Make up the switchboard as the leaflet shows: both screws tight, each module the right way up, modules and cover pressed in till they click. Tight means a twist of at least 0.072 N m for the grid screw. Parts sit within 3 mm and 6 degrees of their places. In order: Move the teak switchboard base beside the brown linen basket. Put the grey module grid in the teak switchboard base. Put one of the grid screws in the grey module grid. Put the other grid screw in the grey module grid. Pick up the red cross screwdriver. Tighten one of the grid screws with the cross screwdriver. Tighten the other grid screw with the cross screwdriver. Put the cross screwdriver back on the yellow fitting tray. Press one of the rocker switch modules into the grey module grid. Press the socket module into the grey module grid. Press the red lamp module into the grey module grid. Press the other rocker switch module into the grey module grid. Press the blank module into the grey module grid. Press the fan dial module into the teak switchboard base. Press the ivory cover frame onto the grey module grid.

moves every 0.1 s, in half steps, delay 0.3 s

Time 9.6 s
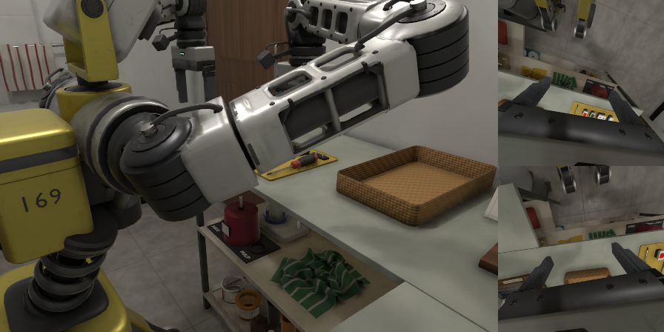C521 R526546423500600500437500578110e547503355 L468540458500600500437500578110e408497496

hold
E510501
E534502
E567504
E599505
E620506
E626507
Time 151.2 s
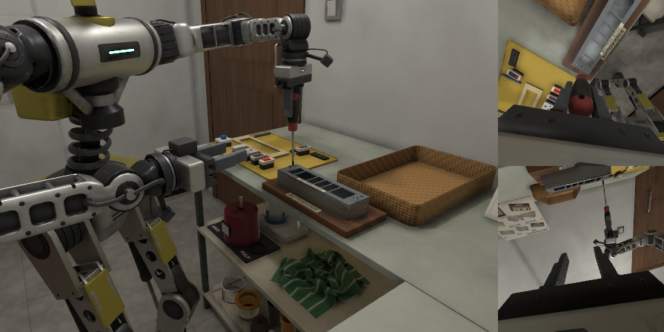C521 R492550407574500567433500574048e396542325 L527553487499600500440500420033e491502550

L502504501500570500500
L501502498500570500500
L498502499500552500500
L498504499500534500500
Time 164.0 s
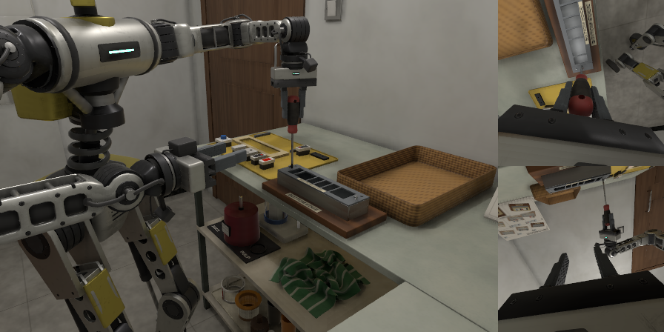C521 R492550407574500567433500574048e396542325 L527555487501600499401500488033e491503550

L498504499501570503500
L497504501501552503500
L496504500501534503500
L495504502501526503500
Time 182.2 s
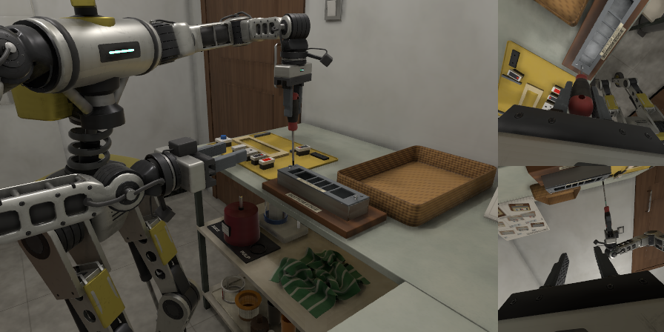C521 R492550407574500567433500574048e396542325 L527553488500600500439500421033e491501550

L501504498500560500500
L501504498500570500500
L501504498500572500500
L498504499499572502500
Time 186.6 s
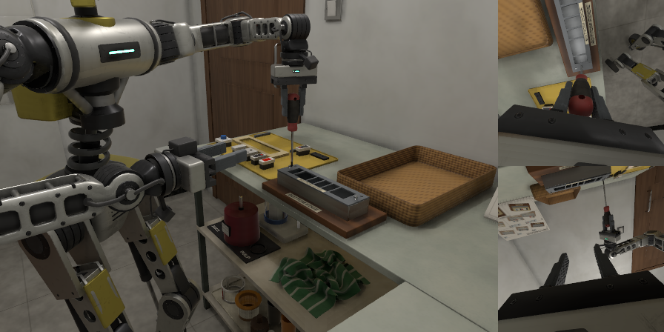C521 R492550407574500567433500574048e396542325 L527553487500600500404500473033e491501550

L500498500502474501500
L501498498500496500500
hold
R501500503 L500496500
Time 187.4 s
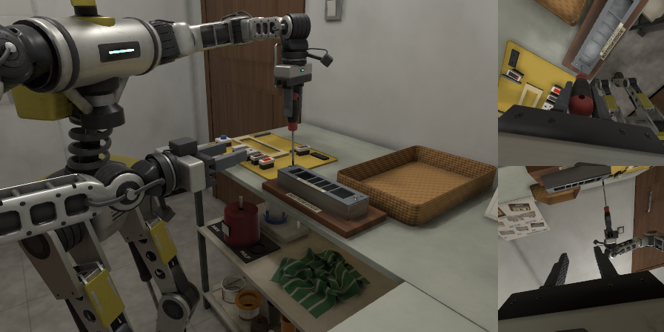C521 R493550408574500567433500574048e396542325 L527553487499600500439499420033e491501550

R546500580 L526472444500522500500
R547502585 L518486460498516499500
R547500589 L508496479
R547500589 L502500494
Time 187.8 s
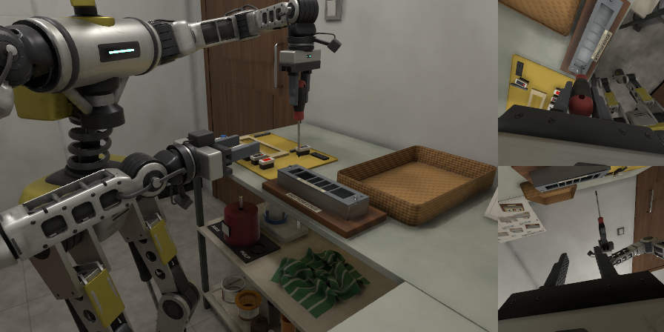C521 R500550421574499568432500574048e403557335 L531543479499600500430499429033e496497544

R547500589
R547500589
R547500589499498502500
R546502586
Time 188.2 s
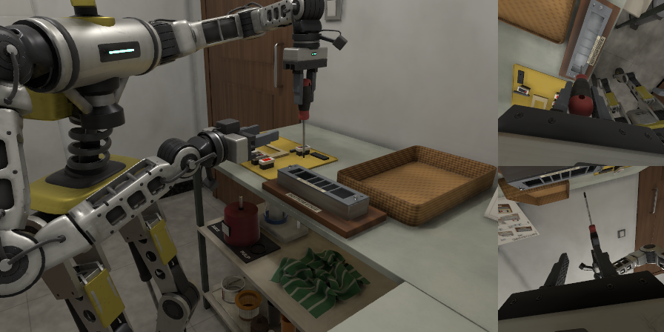C521 R510550440574499568432500574048e415572356 L533542475499600499426499432033e500496539

R542500579
R536502572
R528502554
R519500535
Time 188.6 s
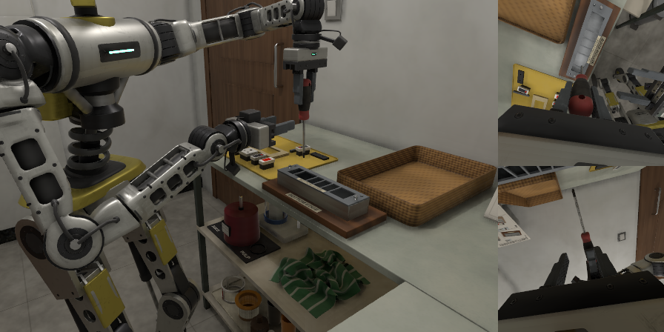C521 R520550459573500568432500573048e427576376 L533543475499600499426499432033e500496539

R509500516
hold
hold
hold
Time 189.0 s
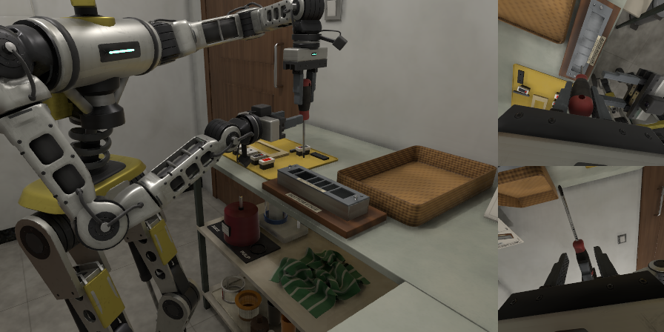C521 R525550469573500568432500573048e433575388 L533543475499600499426499432033e500496539

R515500506497500497500
R528500515493502495500
R534498522493502495500
R534500524
R529500524498500499500
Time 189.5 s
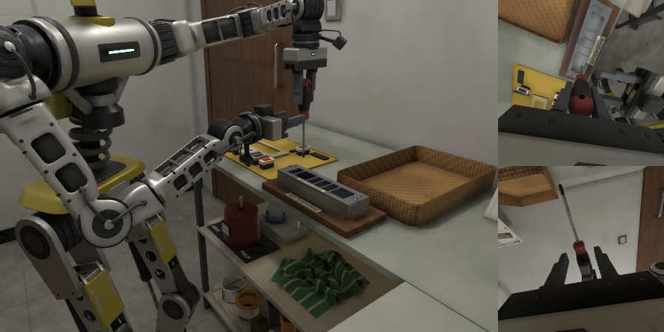C521 R528550470573500568432502573048e435574388 L533542475500600499426499432033e500496539

R522500519
R511498511
hold
hold
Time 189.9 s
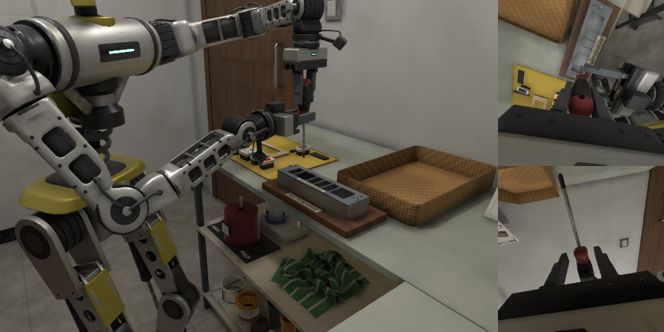C521 R534550475574501568433505574048e441571393 L533543475499600499426499432033e500496539

R500502500500500500460
R500502500500500500460
R500500500500500500460
R500500500500500500477
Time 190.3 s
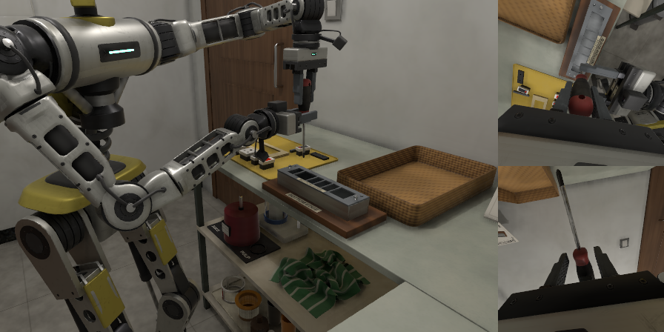C521 R535549476574501568433505574048e442570394 L533542475499600499426499432033e500496539

hold
hold
L500500500500500500511
hold
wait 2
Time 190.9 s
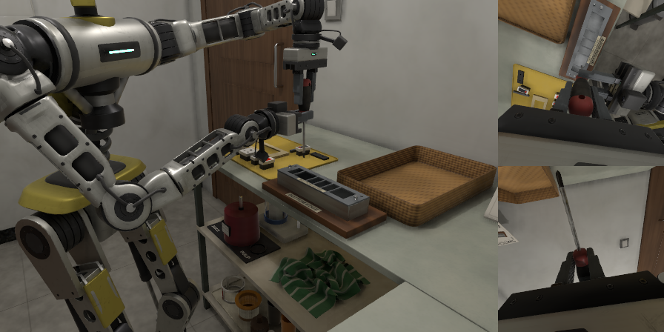C521 R535550477574501568432505574023e442570394 L533542475500600499426499432033e500496539

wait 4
L500500500499500497500
L501500498496500494500
L501500498496500494500
L501500498497500497500
hold
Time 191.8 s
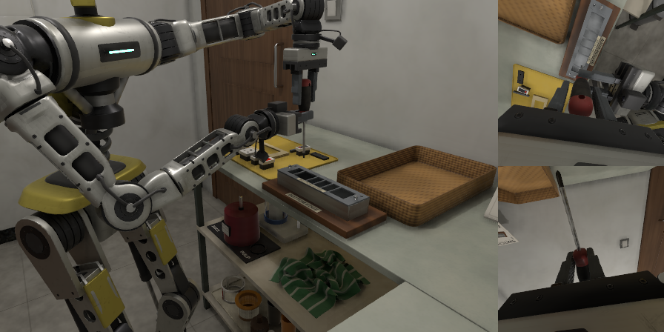C521 R535550477574501568432505574023e442570394 L533543475500600498426499432044e499496540

hold
hold
hold
hold
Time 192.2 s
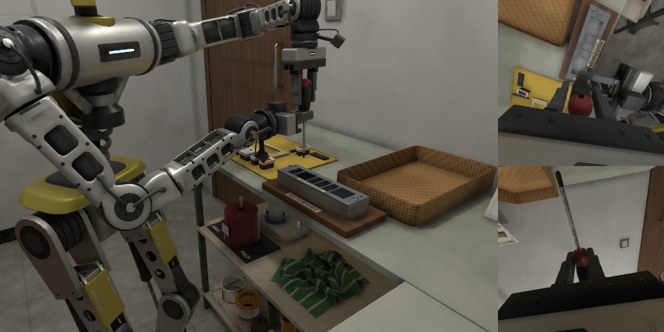C521 R535550477574501568432505574023e442570394 L533542475503600496426500432044e498496541

L497502501
hold
L500500500
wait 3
L502500501497500501500
hold
hold
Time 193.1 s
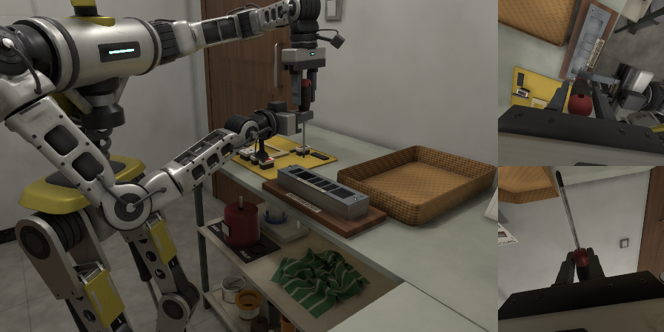C521 R535550477574501568432505574023e442570394 L533543475503600496426500432044e498496541

hold
L500500500500500500460
L500500500500500500460
L500500500500500500467
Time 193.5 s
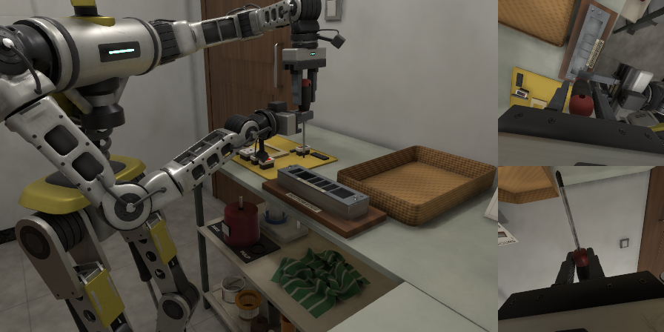C521 R535550477574501568432505574023e442570394 L533543475502600495426498432044e498497541

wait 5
R500498500500500500525
hold
hold
hold
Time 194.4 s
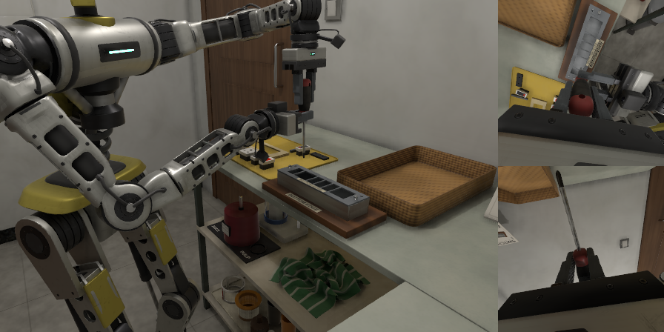C521 R535550477574501568432505574023e442570394 L533543475502600495426498432033e498497541

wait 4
R492502493
R479500481
R464500465
R447498449
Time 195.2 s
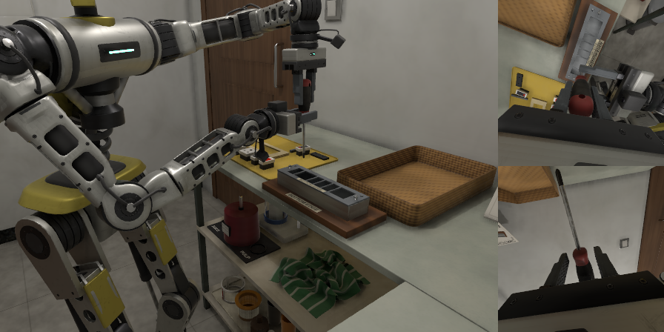C521 R535549476574501568432505574048e442570394 L533543475502600495426498432033e498497541

R437500437 L499498502502492501500
R435500430 L499498504501478503500
R440500421 L495498507499456502500
R445500414 L492502514499436502500
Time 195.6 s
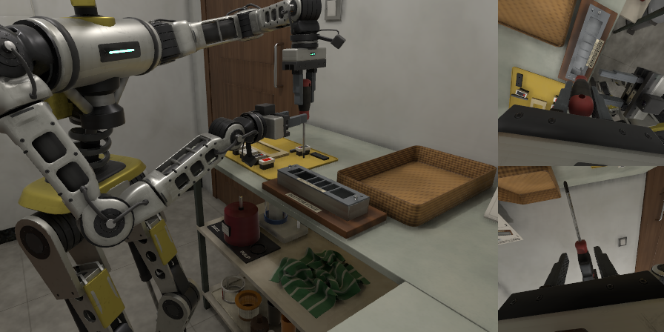C521 R526550468574501567433505574048e436574388 L533543475502600495427498432033e498497541

R450500412 L490504515501424503500
R454500409 L490508515500416504500e489496511
R456500408 L492508516500412504500
R456498408 L491508518500412504500
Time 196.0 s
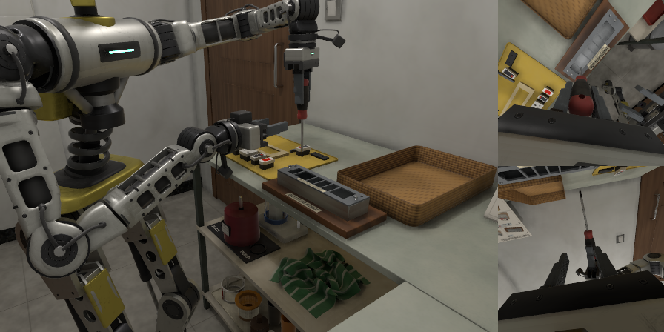C521 R513550450574501567433505574048e423576372 L532543477502600496457497410033e497497542

R456498408 L489510517500414504500
R456500408 L490510515501414503500
R459500413 L490510513501412503500
R461498418 L492510514501412503500
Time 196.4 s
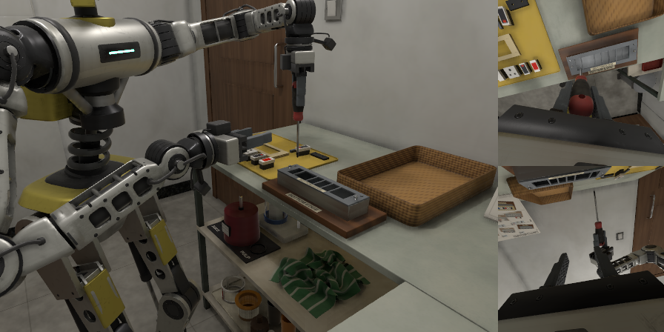C521 R503550430574501568432505574048e412569350 L530545481501600497521497402033e495497545

R468500432 L492512514501412503500e490496509
R479500453 L492512514501412503500
R489500472 L493514512502416501500
L494516510502422501500
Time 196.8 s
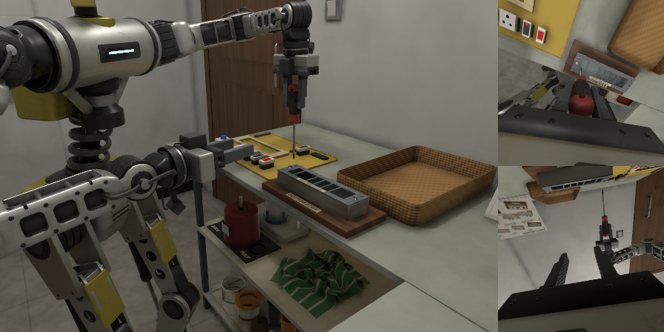C521 R494550412574501567433505574048e400552330 L528547484501600499576499435033e493498547

L497512507502434501500
L499508504500454500500
L499504502500474500500
L498502499500488500500
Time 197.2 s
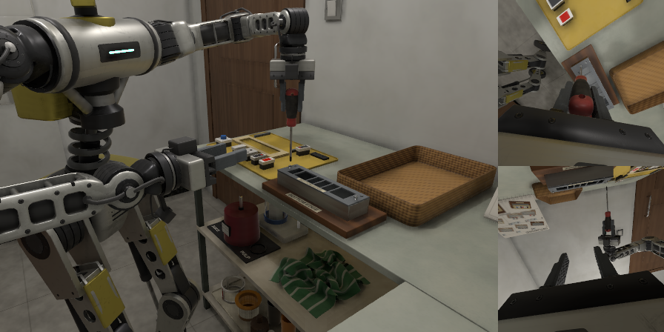C521 R492550407574501568432505574048e396542325 L526550486500600500599500490033e491499549

hold
hold
hold
L502502501
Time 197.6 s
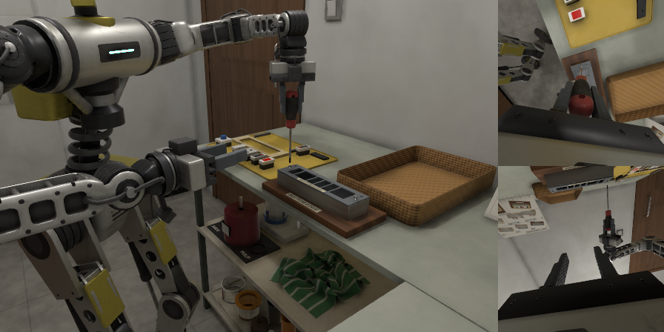C521 R492550407574501568433505574048e396542325 L526551487500600500600500508033e491499549

L503504499
L501504498
L500504500
L500506500
L500506500
L500506500
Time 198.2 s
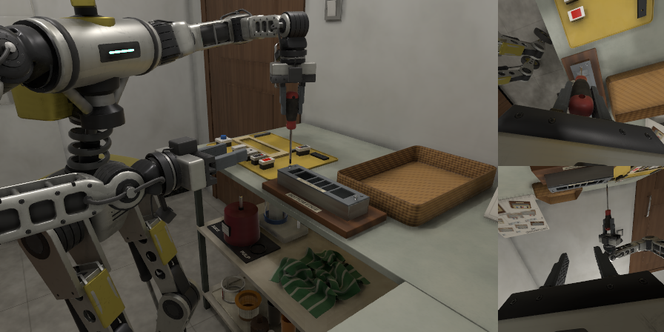C521 R492550407574501568433505574048e396542325 L526552487500600500600500508033e491499549

hold
L500502500
hold
hold
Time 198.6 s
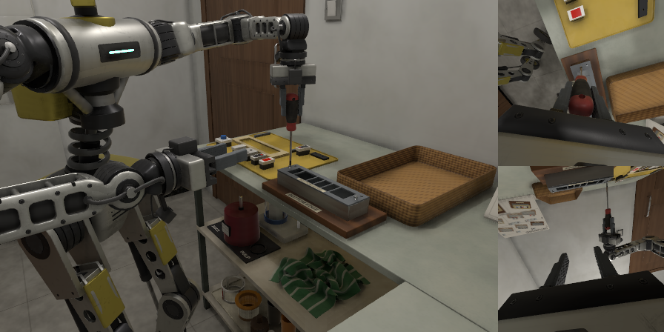C521 R492550407574501568433505574048e396542325 L526553487500600500600500508033e491500549

L500502500500548500500
L498502499500594500500
L498502499500612500500e501500498
L500502500499612502500
L500502500499612502500
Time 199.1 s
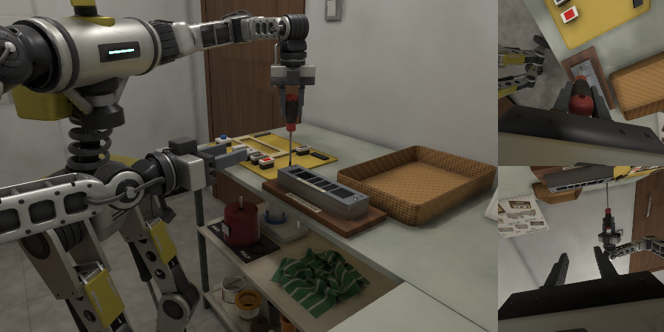C521 R492550407574501568433505574048e396542325 L526554487500600501599500484033e491500549

L498502499499614502500e500500500
L498502499499614502500
L498502499499612502500
L498502499499612502500
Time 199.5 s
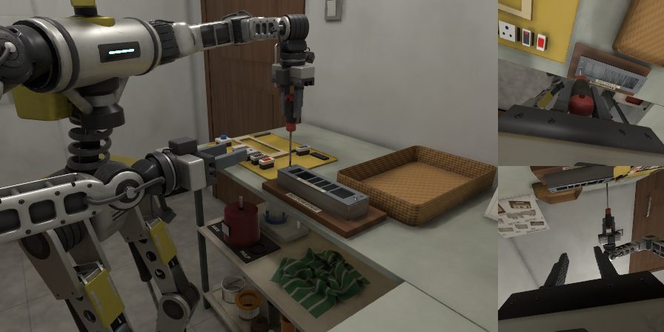C521 R492550407574501568433505574048e396542325 L526554487500600501563501422033e491500549

L500502500499612502500e497494503
L500502500499614502500
L500502500499614502500
L498502499499612502500
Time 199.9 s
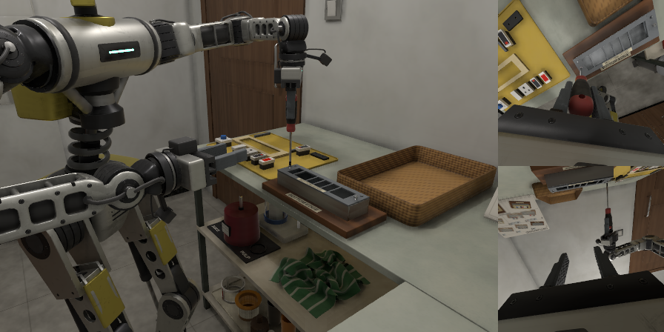C521 R492550407574501568433505574048e396542325 L526554486501600501473501404033e491501549

L498502499499612502500
L498502499499614502500
L500502500499612502500
L500502500499612502500e501498498
